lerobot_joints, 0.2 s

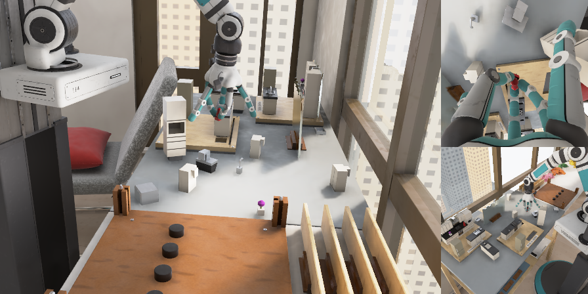R joints -21 25 114 7 46 -121, 484 184 129, -11 5 -99, -73 68 12, 11, tips 0 -14 146, 100 -33 140, 8 11 147, -8 11 147, -98 -32 141. Torso joints 762. Base. Camera 927 -974 518, -33 87 -37, 93 36 4
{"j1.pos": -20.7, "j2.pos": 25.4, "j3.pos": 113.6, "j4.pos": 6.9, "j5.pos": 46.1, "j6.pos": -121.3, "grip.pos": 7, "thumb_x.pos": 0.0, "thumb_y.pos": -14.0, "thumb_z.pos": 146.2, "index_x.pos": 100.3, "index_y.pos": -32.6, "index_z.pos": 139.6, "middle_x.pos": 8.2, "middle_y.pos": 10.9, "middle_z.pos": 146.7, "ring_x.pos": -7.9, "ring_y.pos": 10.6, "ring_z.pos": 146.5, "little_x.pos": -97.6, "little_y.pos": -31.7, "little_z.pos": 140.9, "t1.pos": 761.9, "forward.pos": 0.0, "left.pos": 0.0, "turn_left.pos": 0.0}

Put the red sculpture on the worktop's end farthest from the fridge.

{"j1.pos": -26.1, "j2.pos": 26.4, "j3.pos": 111.4, "j4.pos": 9.6, "j5.pos": 47.4, "j6.pos": -130.5, "grip.pos": 0, "thumb_x.pos": 0.0, "thumb_y.pos": -10.2, "thumb_z.pos": 144.2, "index_x.pos": 104.0, "index_y.pos": -33.7, "index_z.pos": 136.7, "middle_x.pos": 5.8, "middle_y.pos": 8.1, "middle_z.pos": 145.0, "ring_x.pos": -5.8, "ring_y.pos": 7.8, "ring_z.pos": 144.9, "little_x.pos": -97.2, "little_y.pos": -31.5, "little_z.pos": 141.2, "t1.pos": 761.9, "forward.pos": 0.3, "left.pos": 0.0, "turn_left.pos": 0.0}
